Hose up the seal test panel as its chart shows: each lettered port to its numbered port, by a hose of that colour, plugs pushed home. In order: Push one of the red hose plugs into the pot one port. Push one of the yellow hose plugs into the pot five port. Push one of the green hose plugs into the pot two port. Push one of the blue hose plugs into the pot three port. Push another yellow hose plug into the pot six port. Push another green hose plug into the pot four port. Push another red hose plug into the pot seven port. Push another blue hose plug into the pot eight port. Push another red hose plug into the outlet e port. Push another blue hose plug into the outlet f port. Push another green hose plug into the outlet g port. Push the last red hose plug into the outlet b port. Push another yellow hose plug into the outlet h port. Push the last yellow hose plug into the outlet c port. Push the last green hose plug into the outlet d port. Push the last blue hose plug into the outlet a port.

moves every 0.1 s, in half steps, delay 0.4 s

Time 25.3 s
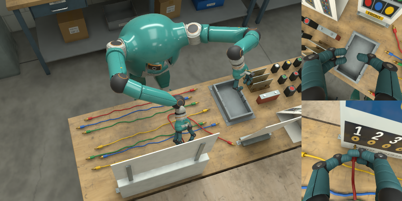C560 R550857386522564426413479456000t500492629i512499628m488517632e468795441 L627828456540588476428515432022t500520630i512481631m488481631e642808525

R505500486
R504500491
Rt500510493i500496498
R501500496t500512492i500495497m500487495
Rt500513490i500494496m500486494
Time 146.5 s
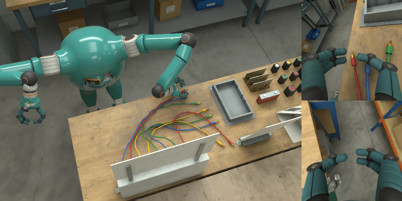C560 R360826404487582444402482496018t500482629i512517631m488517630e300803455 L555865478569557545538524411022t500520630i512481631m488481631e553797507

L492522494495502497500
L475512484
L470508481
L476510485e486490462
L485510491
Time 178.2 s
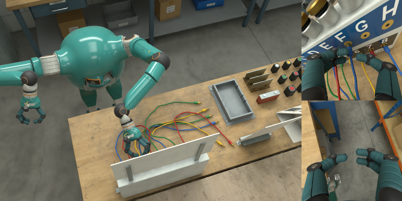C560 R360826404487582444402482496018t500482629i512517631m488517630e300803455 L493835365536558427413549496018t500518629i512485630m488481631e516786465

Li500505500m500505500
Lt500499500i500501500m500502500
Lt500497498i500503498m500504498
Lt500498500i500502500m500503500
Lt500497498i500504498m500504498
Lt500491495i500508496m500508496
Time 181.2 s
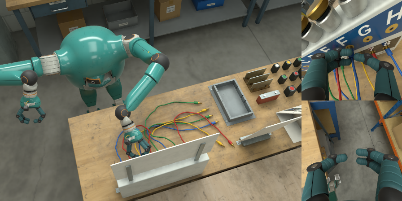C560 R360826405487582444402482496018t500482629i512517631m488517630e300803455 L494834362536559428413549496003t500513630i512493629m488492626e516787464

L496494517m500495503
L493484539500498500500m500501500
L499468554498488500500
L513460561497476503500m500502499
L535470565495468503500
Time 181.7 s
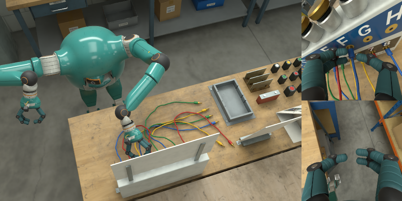C560 R360826404487582444402482496018t500482629i512517631m488517630e300803455 L494834362536559427413549496019t500518629i512484631m488482631e516787464

L557486570495466503500m500501499
L573506570495466503500e534488539
L583520568494468501500e539496540
L584526565494470501500e543504539
L584528565495470503500
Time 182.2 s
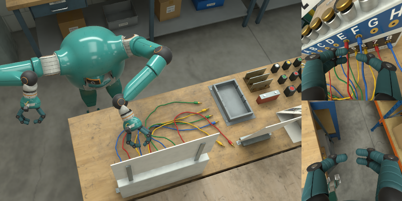C560 R360826404487582444402482496018t500482629i512517631m488517630e300803455 L497827376545557432414547482018t500518629i512483631m488482631e519781471

L587526567495468503500
L585528567497468503500
L584526565495470503500
L584526563494470501500e538514544
L584526563494470501500
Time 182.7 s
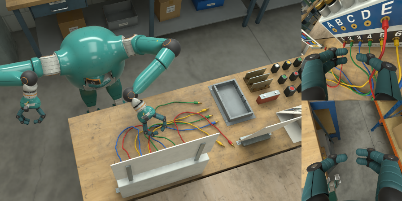C560 R360826404487582444402482496018t500482629i512517631m488517630e300803455 L518831395562555444421542455018t500518629i512483631m488483631e531781482

L584526565495470503500
L583530568495468503500
L577532569495468503500
L569542576495468503500e524524539
L561550578494466501500
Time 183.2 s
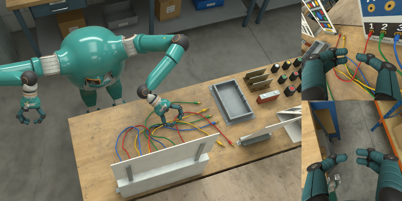C560 R360826404487582444402482496018t500482629i512517631m488517630e300803455 L542838413574554460436537433017t500518629i512483631m488483631e542785494

L549556579494466501500
L540562579493466504500
L535564580493466504500
L532562579495466503500
L526548562497474503500
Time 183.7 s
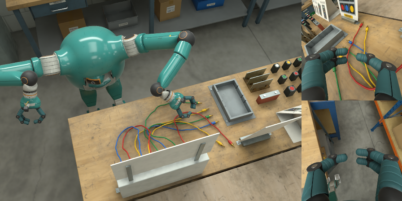C560 R360826404487582444402482496018t500482629i512517631m488517630e300803455 L562848433581555480458531415017t500518629i512483631m488483631e550793506

L517534543497482503500
L508518523498490500500
hold
hold
hold
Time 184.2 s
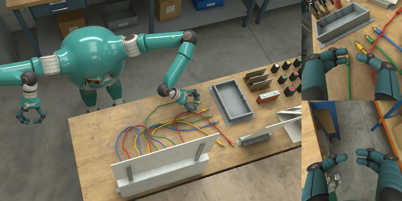C560 R360826404487582444402482496018t500482629i512517631m488517630e300803455 L571864454582557501483525405017t500518629i512483631m488483631e555800513

L498510500500510500500t500502500i500498500m500498500
L497518505500518500500
L498522507500520500500i500498500
L497522505500518500500
L499524502
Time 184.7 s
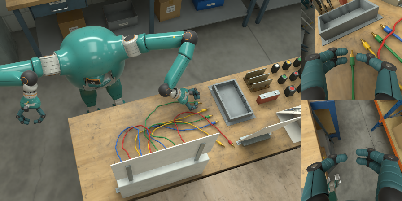C560 R360826404487582444402482496018t500482629i512517631m488517630e300803455 L572866457582557504488524404017t500518629i512483631m488483631e556801514

L499526502500504502500
L500518500
hold
Lt500502501
hold
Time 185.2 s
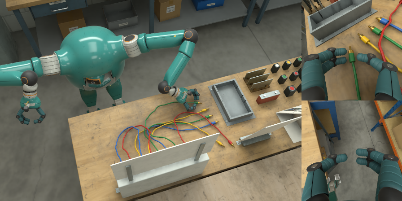C560 R360826404487582444402482496018t500482629i512517631m488517630e300803455 L571872458582557492474525407021t500520629i512481631m488481631e557804519

Lt500496501i500504500m500504500
L500504502i500505500m500505500
L500502502t500496501i500505500m500505500
Lt500496500i500505500m500505500
Li500505500m500505500
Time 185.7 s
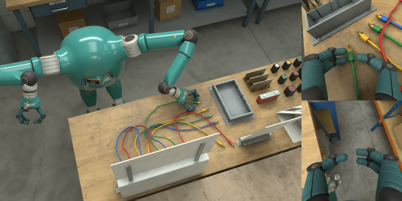C560 R360826404487582444402482496018t500482629i512517631m488517630e300803455 L571873457581558491473523407020t500519629i512481631m488481631e557805519

Lt500497500i500505500m500505500
L500502500t500502500i500505500m500501500
Li500505500
Lt500500499i500500499m500501499
Lt500492496i500504497m500507497
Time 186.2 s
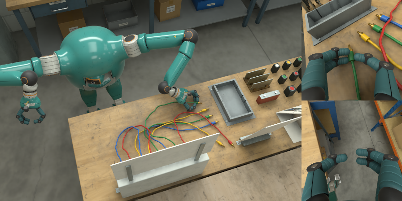C560 R360826404487582444402482496018t500482629i512517631m488517630e300803455 L571873458581558491473524407009t500513630i512489631m488486631e557805519

Lt500485491i500509494m500512494
Lt500483488i500513492m500516491
Li500509494
Lt500484489i500506497m500520489
L500500502t500484489
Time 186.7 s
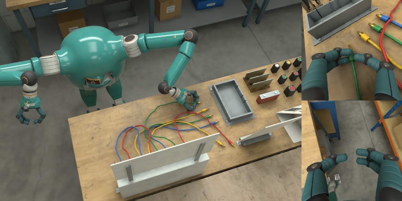C560 R360826404487582444402482496018t500482629i512517631m488517630e300803455 L571873458581558492473525407005t500512629i512494629m488486631e557805519

L500498502
L502492500t500484489i500505497m500521488
L501474498t500487492i500503498m500519490
L500454494t500491495i500501500m500516492
L502436477501510498500t500493496i500499501m500514493
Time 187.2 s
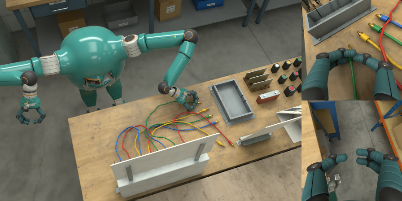C560 R360826404487582444402482496018t500482629i512517631m488517630e300803455 L571873458581558492473525407000t500510629i512501626m488485632e557804519

L508426457504520499500
L511420444506526499500t500492495
L512416439506528499500
L510414434504528499500
L508418432504528499500
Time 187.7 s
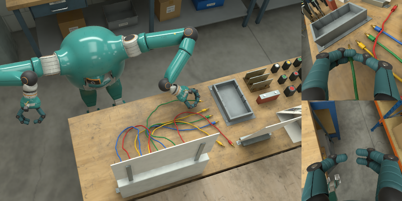C560 R360826404487582444402482496018t500482629i512517631m488517630e300803455 L572862454581557488469526409000t500511630i512501627m488485632e557804523

L501424430505532497500
L493436430507534496500
L484446428506534499500
L480454427506536499500
L474460428506538499500
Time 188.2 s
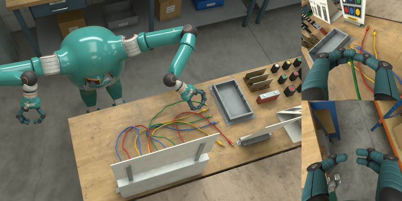C560 R360826404487582444402482496018t500482629i512517631m488517630e300803455 L574840437576558471447530421001t500511630i512500627m488485632e556800524

L466464432506536499500
L452472434506532499500
L439478437505528497500
L423488441503522497500
L411496448502518500500e474474447
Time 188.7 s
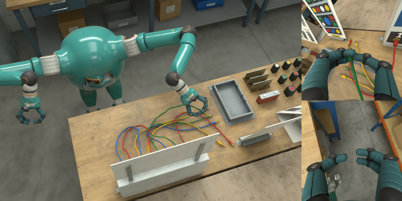C560 R360826404487582444402482496018t500482629i512517631m488517630e300803455 L569827417564559451425536444001t500511630i512500627m488485632e554796517

L404504454502514500500e470472446
L401504459502514500500e467476444
L401508459504514499500e465480443
L401506459502514501500e461482442
L401506459502512501500e456484441
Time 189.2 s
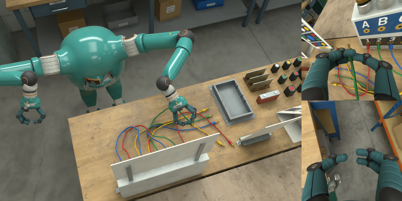C560 R361826404487582444402482496018t500482629i512517631m488517630e300803455 L549823401554560441416539463001t500511630i512500627m488485632e549790505

L401506459502512500500e454486439
L401506459502514500500e450488440
L401506459502514500500e447490443
L403508458502514500500e443494444
L401504459502514500500
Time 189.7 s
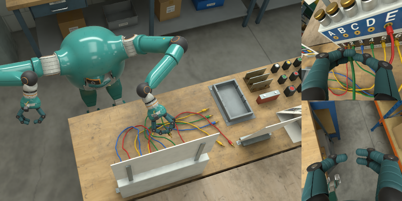C560 R360826404487582444402482496018t500482629i512517631m488517630e300803454 L522825389547562436412540474001t500511630i512500627m488485632e539785489

L409508459502512500500
L420512460502512500500
L436520460
L455524460
L469528460
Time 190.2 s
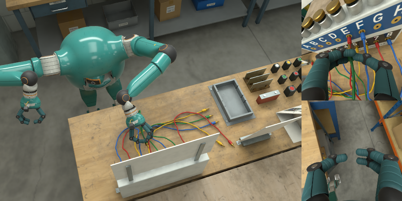C560 R360826404487582444402482496018t500482629i512517631m488517630e300803454 L495827378539563432410541486001t500511630i512500627m488485632e524782474

L476528463
L486520477
L494508491
hold
hold
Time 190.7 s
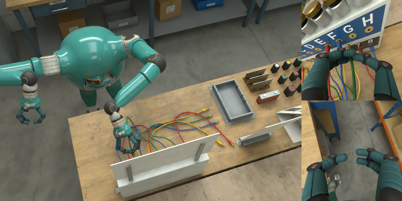C560 R360826404487582444402482496018t500482629i512517631m488517630e300803454 L481833367536563432410542490001t500511630i512500627m488485632e512786462

L503498489500502500500
L507498478
L507498478498502500500
L504500483
L504500484
L503500487m500514492
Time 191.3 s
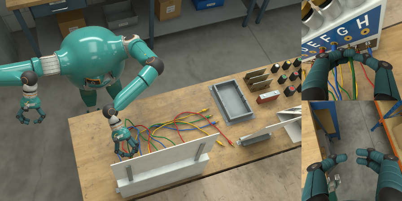C560 R360826404487582444402482496018t500482629i512517631m488517630e300803454 L480834364536563431410542491001t500511630i512500627m488485632e509788460

L502500491
Lt500491494i500502499m500516491
Lt500489493i500503498m500517491
Lt500487491i500504497m500518489
L503498495t500484489i500506496m500520488
